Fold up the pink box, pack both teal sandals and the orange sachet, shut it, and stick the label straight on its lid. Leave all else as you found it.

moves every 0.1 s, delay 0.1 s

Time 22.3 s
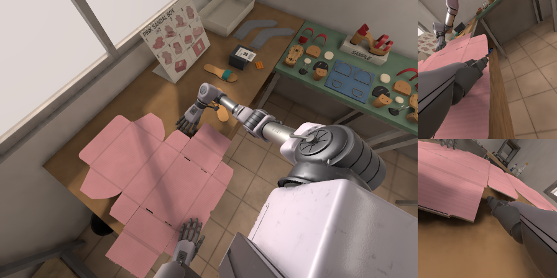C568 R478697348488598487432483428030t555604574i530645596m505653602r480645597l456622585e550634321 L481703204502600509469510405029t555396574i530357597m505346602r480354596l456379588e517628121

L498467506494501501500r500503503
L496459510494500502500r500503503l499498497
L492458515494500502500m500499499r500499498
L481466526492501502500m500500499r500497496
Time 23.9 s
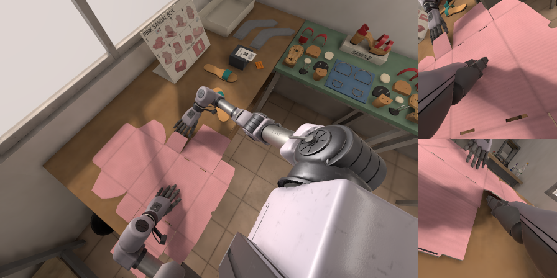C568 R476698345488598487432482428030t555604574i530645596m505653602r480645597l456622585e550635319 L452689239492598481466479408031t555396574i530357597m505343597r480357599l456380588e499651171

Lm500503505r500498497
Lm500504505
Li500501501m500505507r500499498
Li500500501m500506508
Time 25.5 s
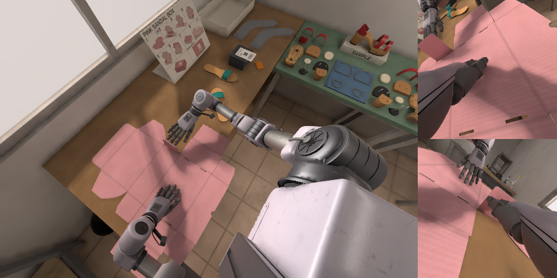C568 R469689329480596479435471430030t555604574i530644596m505652603r480645597l456622585e552640311 L453689239493598482466481408030t555396574i530357596m505344598r480355597l456379587e499651171

R486509467504505495500i500499501
R489516471505505494500m500502498 L501507496m500513514
R493522479505504495500m500502498 Lm500515515
R498518490504503497500 Lm500516516
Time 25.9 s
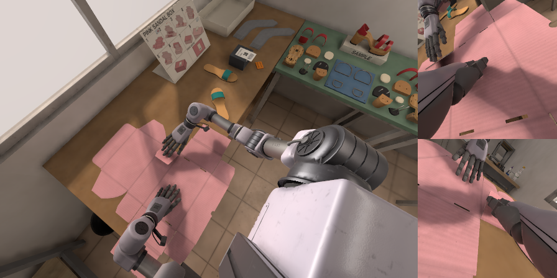C568 R464695318486598486429481433031t555604574i530643597m505656599r480645597l456622585e552645302 L453689239493598482466481408031t555396574i530357597m505344598r480355597l456379587e499651171

R500510496m500499500
R502495505499498502500m500499501 Lm500517516
R506479516495495505500 Lm500517516
R512475529493494506500m500499500 Lm500517517
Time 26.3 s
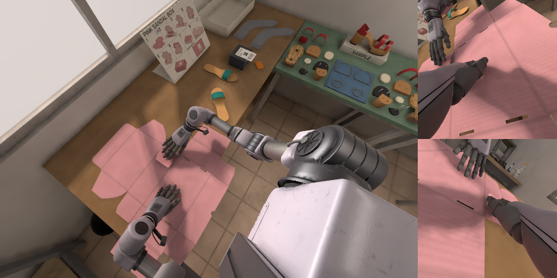C568 R465693319484597484430477432029t555604574i530643597m505653603r480645597l456622585e552644304 L453689239493598483466481408030t555396574i530357597m505345599r480355597l456379587e499651171

R517483537494495505500m500501498 Ll499497497
R524494538496496504500 Lm500518517
R533502538498498502500m500503496
R547505524499501501500 Ll500501500
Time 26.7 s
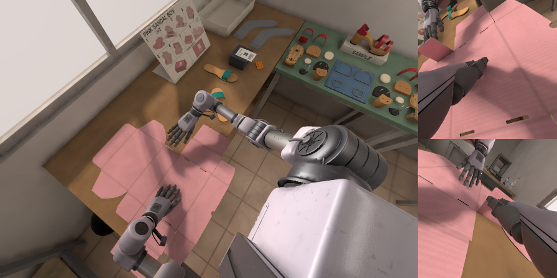C568 R475689335479595477436468430028t555604574i530643597m505651605r480645597l456622585e555638315 L453689239493598483466482408030t555396574i530357597m505345601r480355597l455377584e499651171

R560504499498502501500 Lm500518517l500501501
R570503480498502502500 Lm500518516
R572502475498502503500 Lm500518517
R571501476497502503500 Lm500519517
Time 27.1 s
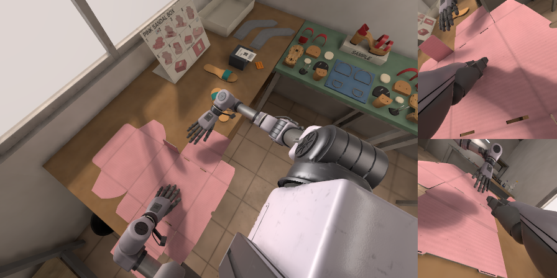C568 R502690331475594475435465433028t555604574i530643597m505651605r480645597l456622585e584634312 L453689240493598483466482408030t555396574i530357597m505346601r480355597l456378585e499651171

R570501475496502502500
R571504474496502502500 Lm500519517
R569508474496502503500 Lm500519517
R560520474495502505500
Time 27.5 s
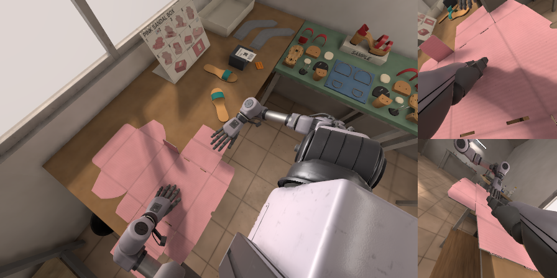C568 R532691321470591471435459437028t555604574i530643597m505651605r480645597l456622585e611619308 L453689240493598483466482408029t555396574i530357597m505346601r480355597l456378585e499651171

R548536474494501506500 Lm500519517
R538549474493501507500
R529555476492501508500
R520544480494501506500
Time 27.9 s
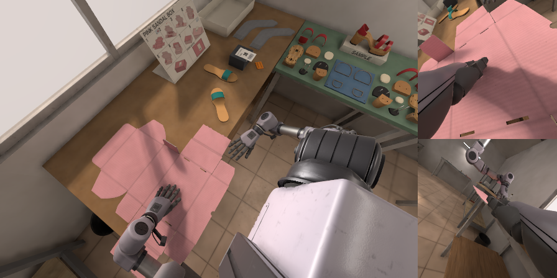C568 R550709311459584463439445443028t555604574i530643597m505651605r480645597l456622585e608629296 L453689240493598483466482408029t555396574i530357597m505346601r480355597l456378585e499651171

R507521488497500502500
hold
Lm500520518
hold
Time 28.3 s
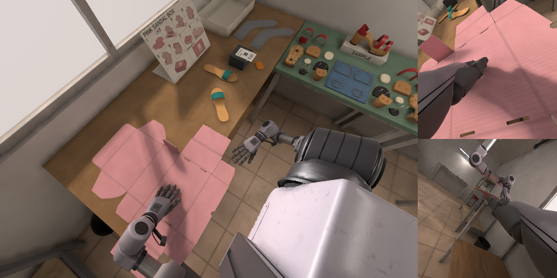C568 R551715308458582461440443445028t555604574i530643597m505651605r480645597l456622585e604633295 L453689240493598483466482408029t555396574i530357597m505346601r480355597l456378585e499651171

hold
hold
R500501498
Lm500520518
hold
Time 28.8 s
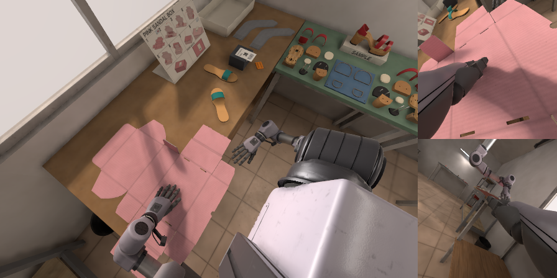C568 R551715308458582461440443444028t555604574i530643597m505651605r480645597l456622585e604633294 L453689240493598483466482408029t555396574i530357597m505346601r480355597l456378585e499651171

Lm500521518
hold
R499501497
R489502485
R479503474
R474500469
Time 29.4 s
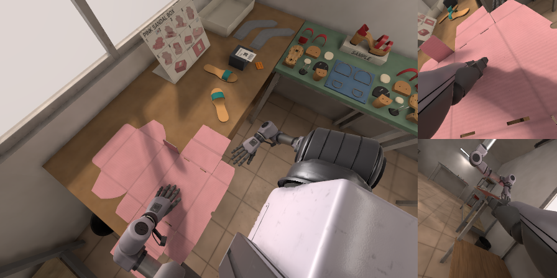C568 R548715304458582461440443444028t555604574i530643597m505651605r480645597l456622585e604634291 L453689240493598484466482408029t555396574i530357597m505347602r480355597l456378585e499651170

R477494474501499499500
R486481486502498498500 Lm500520517
R493470496503497497500
R496465500503497497500i500499501
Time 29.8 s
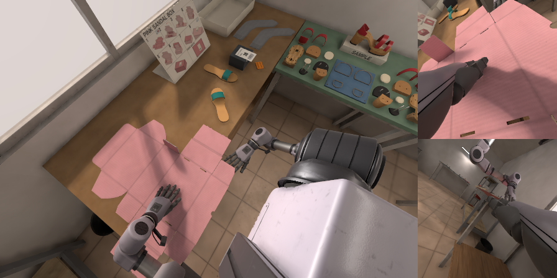C568 R540710296461584463439446442028t555604574i530643597m505651605r480645598l456622585e610630288 L453689240493598483466482408029t555396574i530357597m505346602r480355597l456378585e499651171

R494464497504497497500
R489466491504497496500i500501499
R485470485505497495500m500504495
R481476479507496493500m500505494
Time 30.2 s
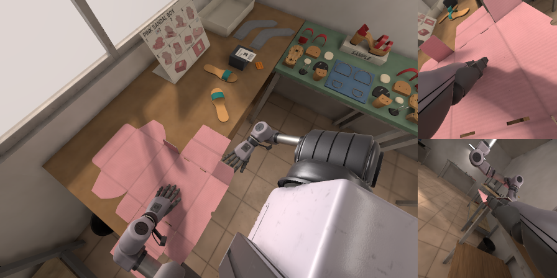C568 R536696294469589467439454435027t555604574i530643597m505649607r480645598l456622585e619620293 L453689240493598484466482408029t555396574i530357597m505347602r480355597l456378585e499651171

R480483474509496492500m500505493
R479493470510497491500m500505493
R480502469512498489500m500505493 Lm500519517
R486513478510499491500m500505492
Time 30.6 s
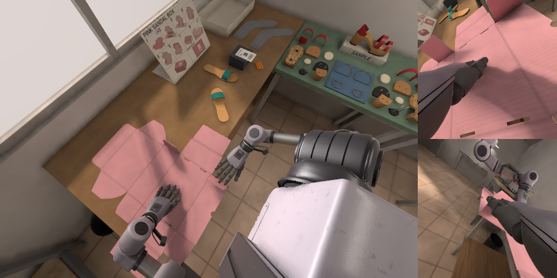C568 R528691283483596480437473427028t555604574i530643597m505651605r480645598l456622585e617623289 L453689240493598483466482408029t555396574i530357597m505347602r480355597l456378585e499651171

R492519487508500493500m500504493 L500505494
R497515494m500503493 L500486495
Rm500503493 L497467493494500501500
Rm500501495 L484462485498500500500m500515511
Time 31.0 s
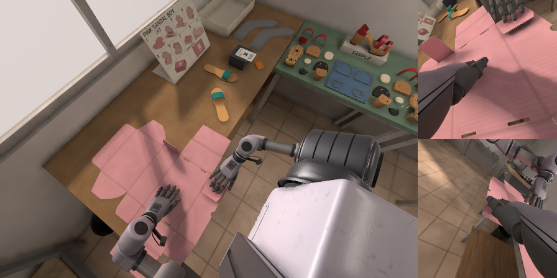C568 R525696279491599489436486425031t555604574i530643597m505656599r480645598l456622585e614628283 L453684239492598481466479408022t555396574i530357597m505360615r480355597l456378585e497651172

R500501500m500501496 L469469477502499499500m500489491
R499505498m500497505 L457484467504499498500m500483485
R500508498m500496507 L450496462506499497500m500484485
R500510499m500498505 L448501461508499497500m500492492
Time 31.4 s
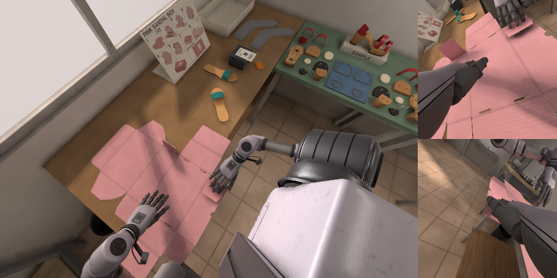C568 R525697279490599489436485425031t555604574i530643597m505656597r480645597l456622585e614629282 L439674228494599485466484407026t555396574i530357597m505352607r480355597l456378585e474645152

R500511500r500499501 L448502461508499497500
R500512500m500499503 L447502460508499497500
R500511500m500498503r500498502 L447502461508499498500
Rm500497504r500497503 L446504462508499498500
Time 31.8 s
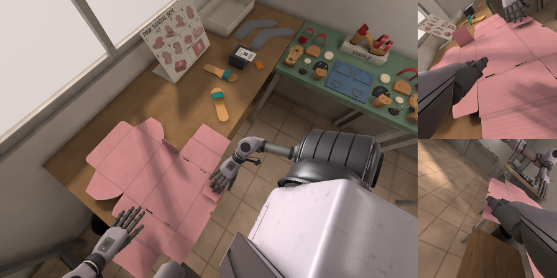C568 R525701279490599488436485425030t555604574i530643597m505655600r480647595l456622585e612631280 L416675212500600498467498406029t555396574i530357597m505347602r480355597l456378585e459632135

R500503500 L452505467508499498500
Rm500499501r500497504 L471504480
R501502500m500500499 L490503493
hold
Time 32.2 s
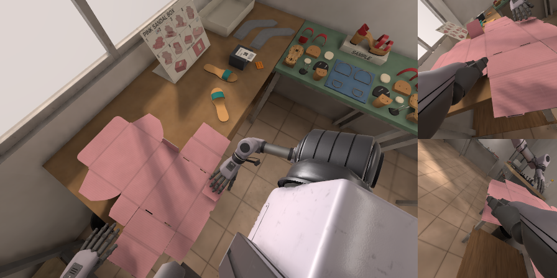C568 R525702278490599488436485425029t555604574i530643597m505653603r480646596l456622585e612631280 L400676201503600507469507405029t555396574i530357597m505347602r480355597l456378585e454628134

Rm500500499r500496504
Rr500496504
Rm500500501r501496505 L498503499501500500500
Rr501496505 L482516497503501499500
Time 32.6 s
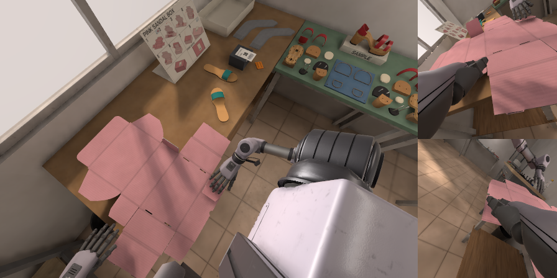C568 R525702278490599489436485425029t555604574i530643597m505653601r480646596l456622585e612631279 L400676201502600507468507405029t555396574i530357597m505347602r480355597l456378585e454628134

L466531496505502498500
L463539500506502498500
Rr501495505 L468541505505502498500
Rr501495505 L483532513503503499500
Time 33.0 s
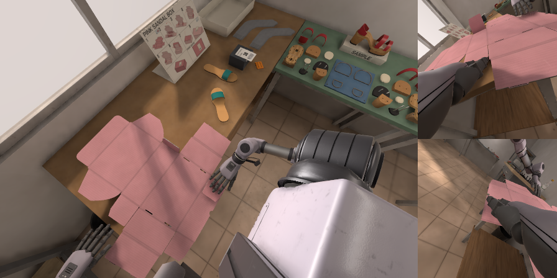C568 R525702278490599489436485425030t555604574i530643597m505653602r480645597l456622585e612631279 L387690200506599514467515407029t555396574i530357597m505347602r480355597l456378585e443630151

L500518522501503500500
L511509525500503501500
Rr501495505 L515505525
L515502524
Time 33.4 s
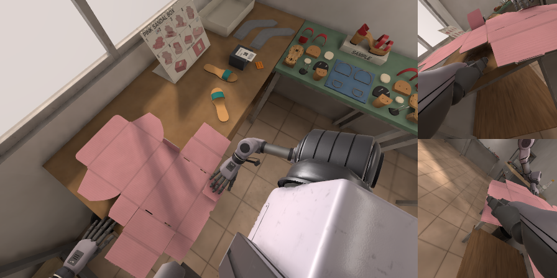C568 R525702278490599489436485424030t555604574i530643597m505653602r480645597l456622585e612631279 L387697209507598516463517409029t555396574i530357597m505347602r480355597l456378585e443632159

Rr501495506 L515501524
R500493501r501495506 L511501517
R500480501r501495505 L506500508
R503471505498500502500r500498503
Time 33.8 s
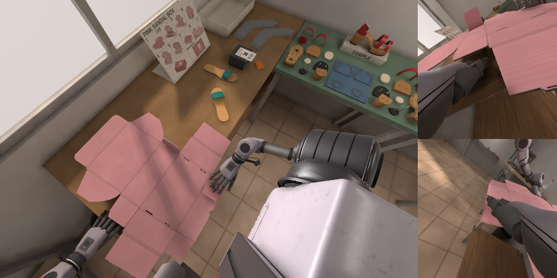C568 R525700279490599489436485424030t555604574i530643597m505653602r480642601l456622585e613629282 L393697217506599516463517409029t555396574i530357597m505347602r480355597l456378585e447635160

R508469512492500506500r500499501 Li500500499m500500499
R510465517490500507500m500501499r500502498 L500500501
R508461516492500506500m500500499r500503496 Lm500499499
R492461509496500504500m500499500r500504496 Lm500499500
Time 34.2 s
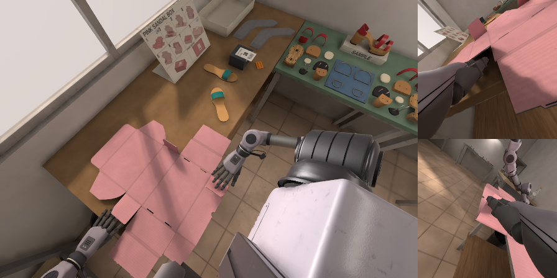C568 R528685283483596479438473427030t555604574i530643597m505654602r480642601l456622585e620617297 L393697218507598516463517409029t555396574i530357597m505347602r480355597l456378585e447635161

R470464503498500502500r500502497
R452469499r500501499 Li500501501
R444473498m500501500 Li500501502m500499498
R442476499
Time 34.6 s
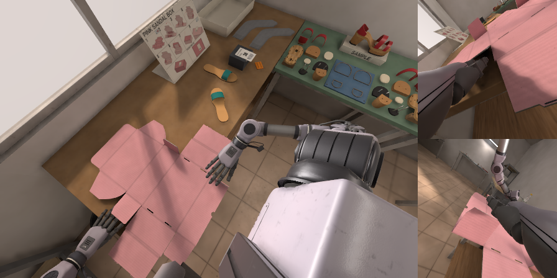C568 R514671284480595476439469427029t555604574i530643597m505653602r480645598l456622585e609627299 L393697218506599516463517409029t555396574i530358598m505346602r480355597l456378585e447635161

R442476499 Li500499500
R442482497501501499500 Li500498498m500499498
R442493494503501498500 Lm500499498
R442505490506502496500 Lm500498497
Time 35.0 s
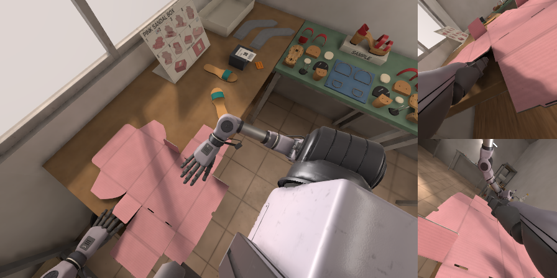C568 R489663283481596478438471427030t555604574i530643597m505654602r480645598l456622585e578646290 L393697218506599516463517409028t555396574i530358598m505349605r480355597l456378585e447635160

R445517487508503493500
R462516489506502494500 Li500498497
R484508495503501498500 Li500497496
hold
